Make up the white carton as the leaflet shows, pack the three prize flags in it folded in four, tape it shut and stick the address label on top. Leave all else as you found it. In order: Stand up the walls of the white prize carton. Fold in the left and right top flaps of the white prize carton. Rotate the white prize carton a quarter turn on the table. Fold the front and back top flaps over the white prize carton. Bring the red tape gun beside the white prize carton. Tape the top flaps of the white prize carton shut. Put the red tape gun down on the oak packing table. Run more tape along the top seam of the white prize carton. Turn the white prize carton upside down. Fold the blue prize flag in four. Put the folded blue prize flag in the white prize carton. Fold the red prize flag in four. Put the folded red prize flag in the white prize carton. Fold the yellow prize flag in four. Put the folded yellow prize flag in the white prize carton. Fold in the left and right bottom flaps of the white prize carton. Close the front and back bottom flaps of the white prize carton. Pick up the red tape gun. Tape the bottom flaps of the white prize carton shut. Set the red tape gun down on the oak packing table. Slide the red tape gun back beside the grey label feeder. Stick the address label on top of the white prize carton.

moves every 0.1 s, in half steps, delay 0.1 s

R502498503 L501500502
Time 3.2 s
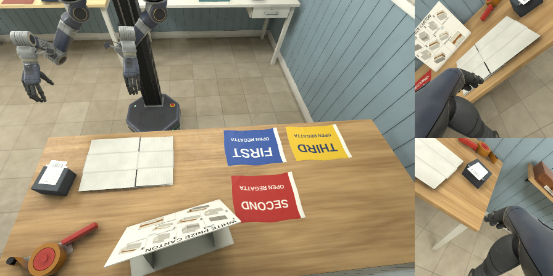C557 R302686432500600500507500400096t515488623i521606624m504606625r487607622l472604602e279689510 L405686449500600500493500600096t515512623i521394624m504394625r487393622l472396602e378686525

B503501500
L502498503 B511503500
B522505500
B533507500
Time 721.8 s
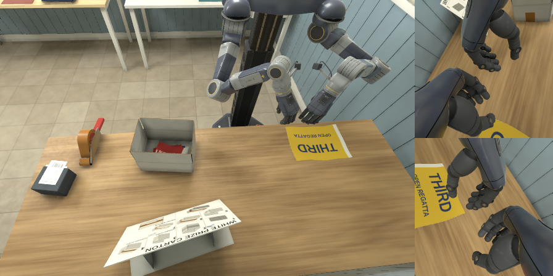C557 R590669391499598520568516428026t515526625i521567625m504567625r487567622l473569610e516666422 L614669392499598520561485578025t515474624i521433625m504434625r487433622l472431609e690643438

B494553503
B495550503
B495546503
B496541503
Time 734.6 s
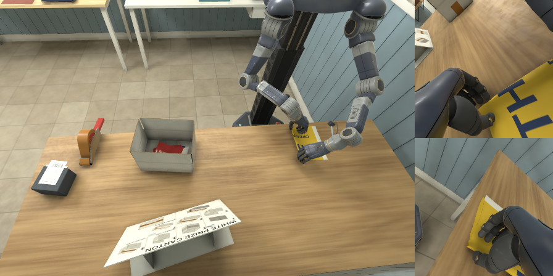C557 R631730418500600500600500507024t515527624i521566625m504566625r488566621l473568609e562695474 L633730373499600501600501506023t515472624i521434626m504434625r487434621l473432609e700665434

R496456498500504500500 L520448510499488498500
R491460494500508500500 L529466518502478499500
R486466491500514500500 L534476522500472500500
R483474488500520500500 L538480524500470500500e557506532
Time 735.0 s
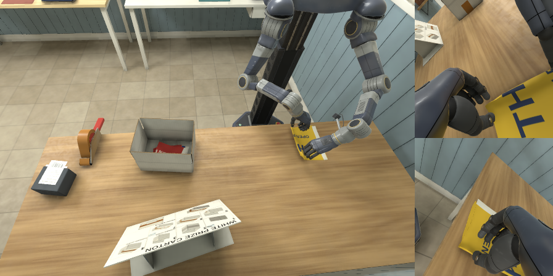C557 R629721417500600500600500502023t515527624i521565625m504566625r488566621l473568609e561694471 L638721375500600501598500518023t515472624i521434626m504434625r487433621l473432609e709664437

R482478486501520502500 L540480522500470500500
R479478486501520502500 L540480522500470500500
R479478486500520500500 L538482524500472500500
R479478486500520500500 L540480522500472500500
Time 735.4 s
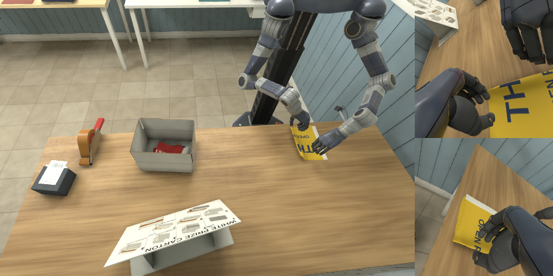C557 R625716413500600501599500486023t515527624i521565625m504566625r488566621l473568609e560695472 L647716380500600500591500541023t515472624i521434626m504434625r487433621l473432609e721666445

R482478486500520500500 L540480522503470500500
R483480485498522501500 L537482522502470499500
R485486484498522501500 L531486521500472500500
R489488483500520500500 L528490524500472500500e520506533
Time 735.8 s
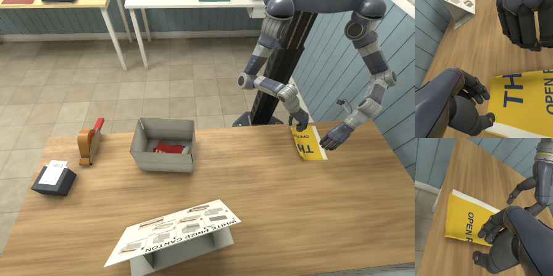C557 R621712409500600500595500470023t515527624i521565625m504566625r488566621l473568609e560695473 L656712384500600500580500560023t515472624i521434625m504434625r487433621l473432609e729669454

R492490483500520500500 L524492525502470499500
R493492485500520500500e495498494 L520494523502470499500
R493492485500520500500e494498492 L517496522500472500500
R494492482500520500500 L517496522500472500500
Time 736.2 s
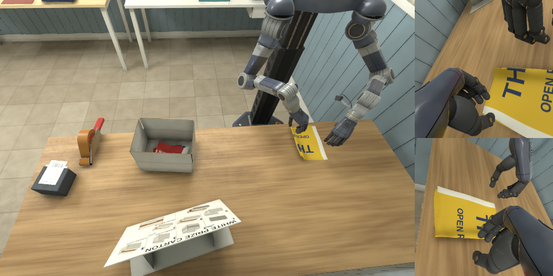C557 R619710405500600501590500456023t515527624i521565625m504566625r488566621l473568609e560694472 L661711389499600500564500577023t515472624i521434625m504434625r487433621l473432609e733671462

R494492482498520501500 L517496522502470499500
R493492485498520501500 L517494522500470497500
R493492485499520498500 L517494522499472498500
R494492482499522498500 L518494524500472500500
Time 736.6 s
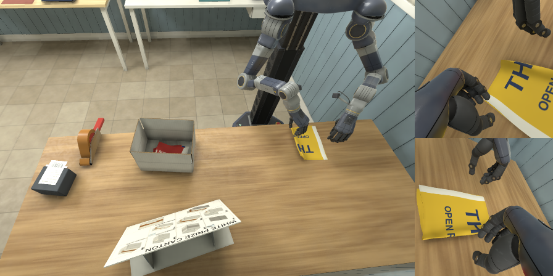C557 R618708401500600501582501442023t515527624i521565625m504566625r488566621l473568609e560694471 L665710394500600500545500589023t515472624i521434625m504434625r487433621l473432609e732676469

R494492482500522500500 L518494524500470500500e494514522
R493492485500518500500 L516496521500472500500
R496496491500510500500 L510498513502484499500
R499498498
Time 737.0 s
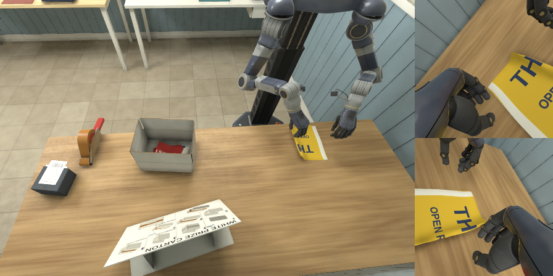C557 R617707397500600501572500431023t515527624i521565625m504566625r488566621l473568609e560694470 L669709398499600500525500597023t515472624i521434625m504434625r487433621l473432609e731680475

hold
hold
L484514505500494500500t500504500i500495500m500496500r500496500l500495500
L469528506500488500500
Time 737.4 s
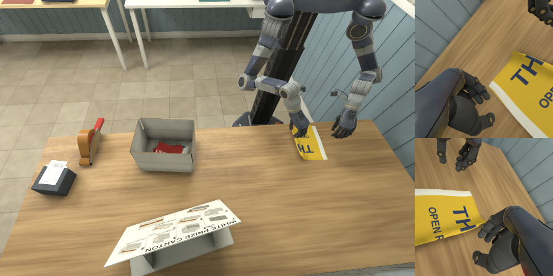C557 R617707397500600501572500430023t515527624i521565625m504566625r488566621l473568609e560694469 L669709398500600501524500597023t515472624i521434625m504434625r487433621l473432609e731680475

L464534505500488500500t500512500i500488500m500488500r500488500l500488500
L465534504499488498500t500504500i500497500m500497500r500497500l500497500
L470536503499488498500t500509500i500491500m500491500r500491500l500491500
L475538504500490500500t500511500i500490500m500490500r500490500l500489500
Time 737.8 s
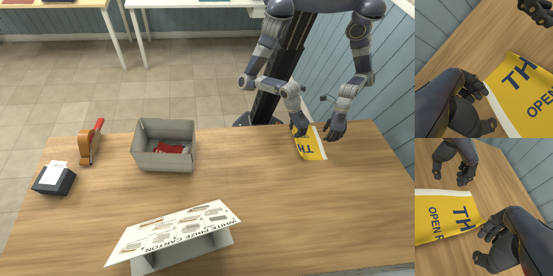C557 R617707397500600501572500431023t515527624i521565625m504566625r488566621l473568609e560694469 L661717399500600501514499599041t515481624i521425626m504425625r487425622l473423610e724685474

L482542503
L488542504l500496499
L495526504m500498500r500498500e498502507
Le503498500
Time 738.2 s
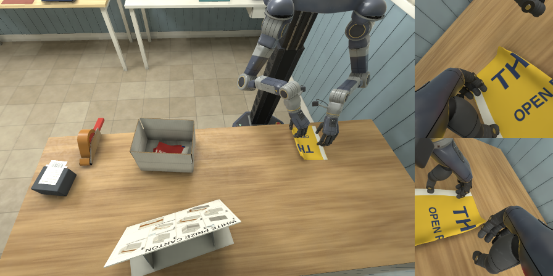C557 R617707397500600501572500431023t515527624i521565625m504566625r488566621l473568609e560694469 L658727399500600501511499599062t515492624i521415626m504415625r487414622l473414610e719688476

Ll500499500
Ll500499500
hold
Ll500498499
hold
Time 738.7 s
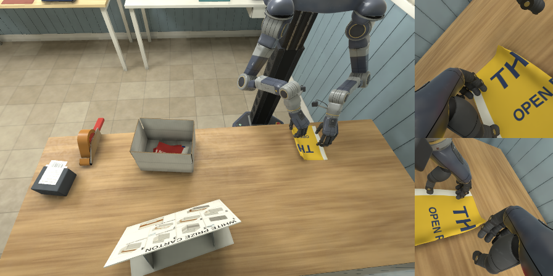C557 R617707397500600501572500431023t515527624i521565625m504566625r488566621l473568609e560694469 L658727399500600501511499599062t515492624i521415626m504415625r487414622l473414610e720688476

L498498501l500499499
Ll499500500
L501498502l499500500
hold
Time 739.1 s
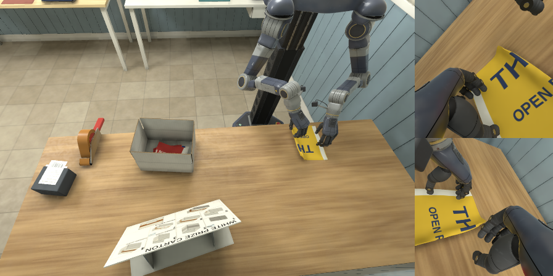C557 R617707397500600501572500431023t515527624i521565625m504566625r488566621l473568609e560694469 L658727399500600501511499599062t515492624i521415626m504415625r487414622l474417611e720688476

Ll499494498
L500506503
L498518501
L498526501
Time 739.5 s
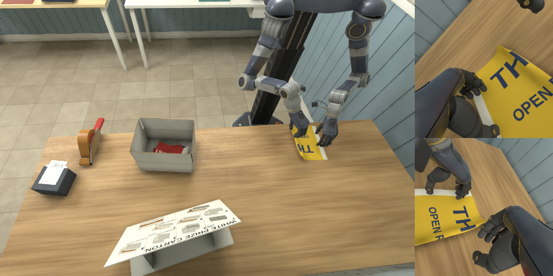C557 R617707397500600501572500431023t515527624i521565625m504566625r488566621l473568609e560694469 L658728399500600501511499599062t515492624i521415626m504415625r487414622l473416611e719688477

L500530503l500499500
L500522503
hold
L501502502l500498499
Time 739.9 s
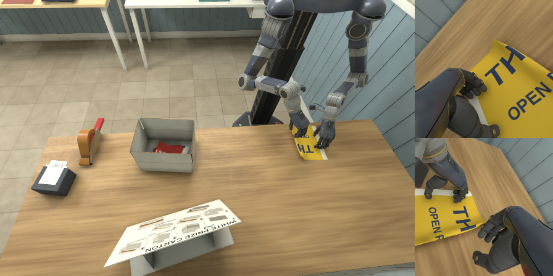C557 R617707397500600501572500431023t515527624i521565625m504566625r488566621l473568609e560694469 L658733399500600501511499599062t515492624i521415626m504415625r487414622l473415610e718689478

Li500499500
hold
Ll499500500
Ll498495498
Li499498500
L500504503
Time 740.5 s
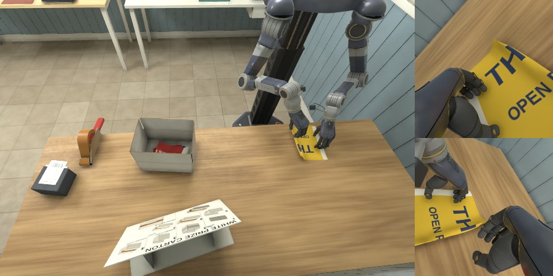C557 R617707397500600501572500431023t515527624i521565625m504566625r488566621l473568609e560694469 L658733399500600500511500599062t515492624i521415626m504415625r487414622l473417611e719689479

Lt500494500i500504500m500505500r500505500l499498499
Ll499498499
Lr500505500l499498499
Lt500495500i500505500m500505500r500505500l499497498
Lr500505500l499497498
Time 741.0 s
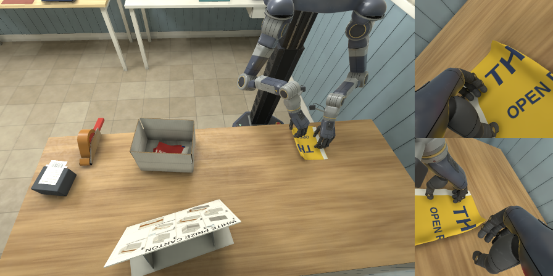C557 R617707397500600501572500431023t515527624i521565625m504566625r488566621l473568609e560694469 L658733399500600500511500599055t515488624i521417626m504419625r487419622l473417611e718689479

Lt500496500i500505500m500505500r500505500l499495498
Lt500496500i500505500m500505500r500505500l499492498
Lt500496500i500505500r500505500
Lt501496500i500505500m500505500r500505500
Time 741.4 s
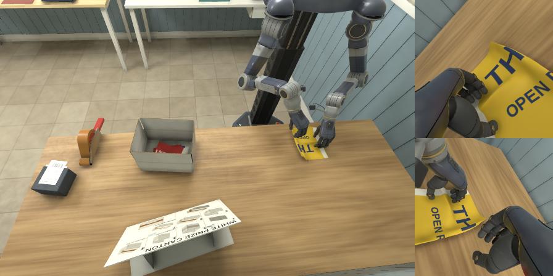C557 R617707397500600501572500431023t515527624i521565625m504566625r488566621l473568609e560694469 L658733399500600500511500599047t514485624i521422626m504424625r487425622l473415610e718689479

L502502503t501496500i500505500m500504500r500505500
Lt500495500i500506500m500504500r500505500
L500504503i500506500m500504500r500505500
L500504503t500496500i500506500m500504500r500505500
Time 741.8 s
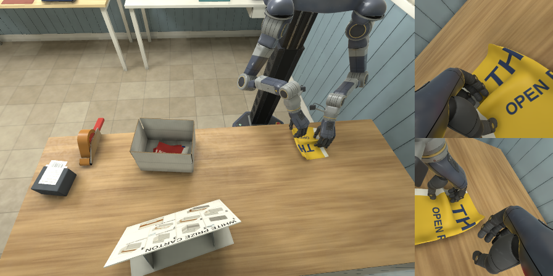C557 R617707397500600501572500431023t515527624i521565625m504566625r488566621l473568609e560694469 L658733399500600500511500599038t515481624i521427626m504429625r487432622l472410609e719689479

Lt500496500i500506500m500504500r500505500
Lt500495500i500506500m500504501r500505500
Lt500495500i500507500m500504501r500505500
Lt500495500i500507500m500505500r500505500
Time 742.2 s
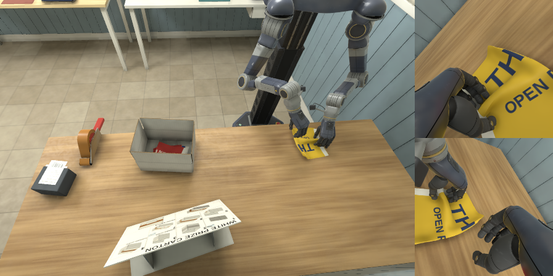C557 R617707397500600501572500431023t515527624i521565625m504566625r488566621l473568609e560694469 L658733399500600500511500599029t515477625i521432626m504434625r487438622l472410609e718689479

L500502503t500495500i500507500m500506500r500505500
Lt500494500i500508500m500506500r500506500
L501504504t500494500i500508499m500505500r500506500
Lt500495500i500509499m500506500r500506500
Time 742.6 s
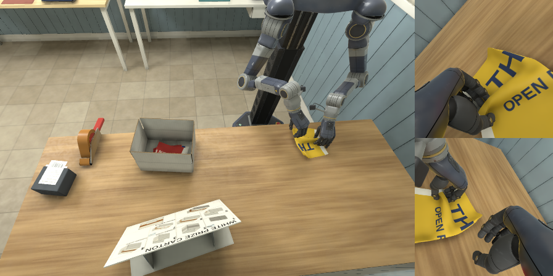C557 R617707397500600501572500431023t515527624i521565625m504566625r488566621l473568609e560694469 L658733399500600500511500599014t515471625i521441626m504442626r487445622l472410609e718689479

Lt500494500i500508499m500506500r500506500
Lt500494499i500507499m500506499r500505500
L501502502500500500500t500493499i500507498m500506499
Lt500497499m500505499
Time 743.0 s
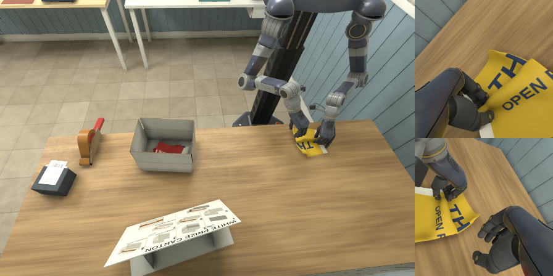C557 R617707397500600501572500431023t515527624i521565625m504566625r488566621l473568609e560694469 L658733399500600500511500599005t515468625i521447626m504448626r487451622l472410609e718689479

Lt500494498i500504498m500501499
L500504503t501488497i499506498m500502499
Lt501482495i499508497m500503498
Lt501483495i499509497
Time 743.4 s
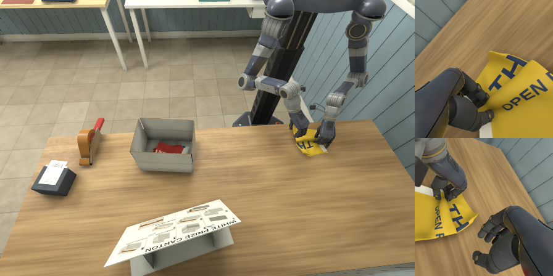C557 R617707397500600501572500431023t515527624i521565625m504566625r488566621l473568609e560694469 L658733399500600500511500599002t515466625i521449626m504449625r487453622l472410609e718689479

hold
hold
Lt501483494i498509496
hold
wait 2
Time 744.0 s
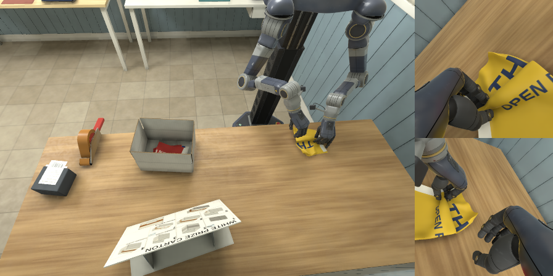C557 R617707397500600501572500431023t515527624i521565625m504566625r488566621l473568609e560694469 L658733399500600500511500599001t515465625i520449626m504449625r487453622l472410609e718689479

R512510503500506500500t500494500i500507500m500507500r500507500l500507500 L501502502500510500500
R524520505500512500500t500492500i500509500m500508500r500509500l500508500 L501500502500522500500
R530524507498514501500m500507500 L501500502500526500500
R529524505498514501500 L501500502500526500500
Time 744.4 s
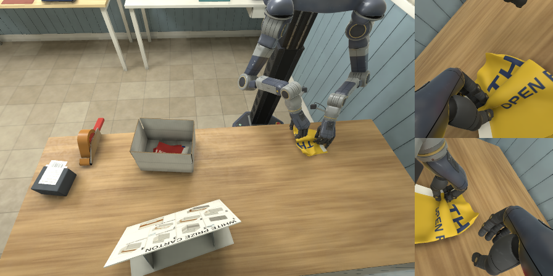C557 R619709397501600501569500427034t515523624i521571625m504571625r487572621l473574609e562695470 L658733399500600500519500598001t515465625i520449626m504449625r487453622l472410609e721688478

R529526505500512500500 L502498503500526500500
R526526505500512500500 L501498502500524500500
R526526505500512500500 L500496500500524500500
R525528503500510500500 L500496503500526500500
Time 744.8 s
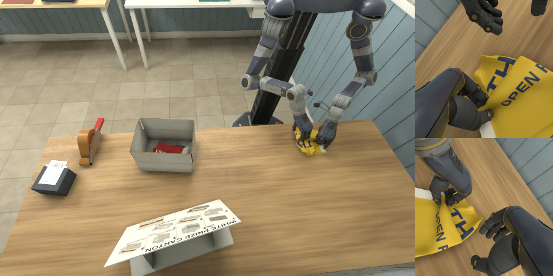C557 R625715398500600501561501421040t515520624i521574625m504574625r487575621l473576609e565696473 L658733399500600501538500593001t515465625i520449626m504449625r487453622l472410609e727683475

R524530505500510500500 L500498503500526500500
R524528505499510498500 L501496502498526501500
R521528504497508500500 L501496502498526501500e526466475
R519528505498508501500 L501498502500522500500
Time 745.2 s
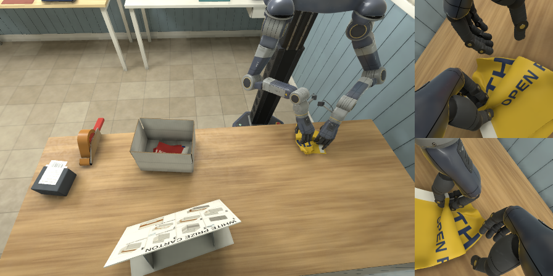C557 R631721399500600501555501416040t515519624i521574625m504574625r487575621l473576609e568697475 L658732399500600500555500583001t515465625i520449626m504449625r487453622l472410609e732677472

R512516503500506500500 L498498501500514500500
R503504500
hold
hold
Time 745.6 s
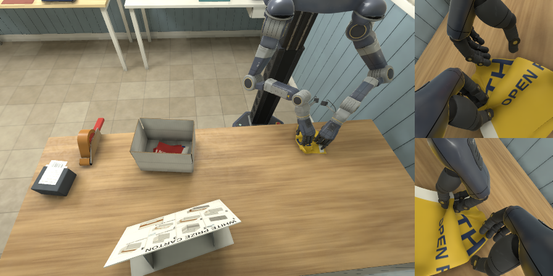C557 R634725399500600501551501414040t515519624i521574625m504574625r487575621l473576609e569697475 L658732399500600500564500576001t515465625i520449626m504449625r487453622l472410609e735673468

hold
hold
hold
L498500504
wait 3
R505500519t500504500i500498500m500499500r500498500l500499500
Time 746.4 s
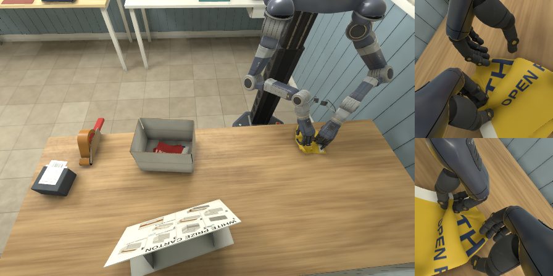C557 R634725399500600500551500414040t515519624i521574625m504574625r487575621l473576609e569697475 L658732399500600500564500577001t515465625i520449626m504449625r487453622l472410609e735673468

R511502537t501508499i500496500m500498500
R512502546t500503500i500498500m500499500
R512502542t500498500m500499500
R507502525i500501500
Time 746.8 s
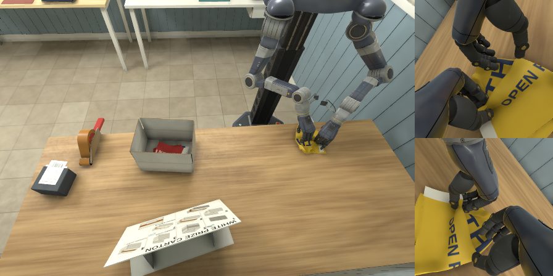C557 R636726405500600500551500414032t516525624i521571625m504573625r488573621l472575609e572699482 L658732399500600500564500577001t515465625i520449626m504449625r487453622l472410609e735673468

hold
hold
hold
hold
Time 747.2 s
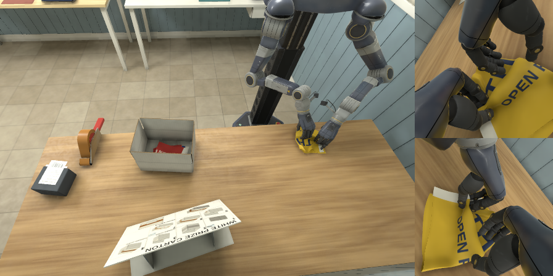C557 R637726408500600500551500414036t515521624i521572625m504572625r488573621l472575609e573699485 L658732399500600500564500577001t515465625i520449626m504449625r487453622l472410609e735673468

R500512503
R500526503
R500532503
R500528503
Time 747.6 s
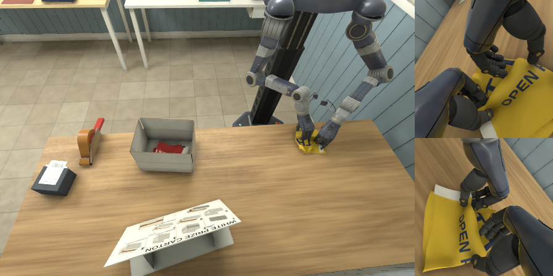C557 R637729408500600501551501414036t515521624i521572625m504572625r488573621l472575609e574699486 L658732399500600500564500577001t515465625i520449626m504449625r487453622l472410609e735673468

R500518503
hold
hold
hold
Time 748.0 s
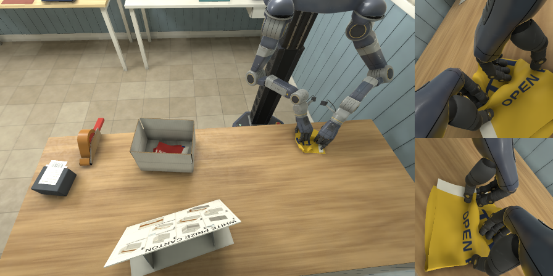C557 R637733408500600500551500414036t515521624i521572625m504572625r488573621l472575609e575699489 L658732399500600500564500577001t515465625i520449626m504449625r487453622l472410609e735673468

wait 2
Ri500501500
Rt500504500i500496500m500496500r500496500l500495500
Ri500495500m500495500r500495500
Rt500504500m500495500r500495500l500495500
Rt500504500i500495500m500495500r500495500l500495500
Ri500495500m500495500r500495500l500495500
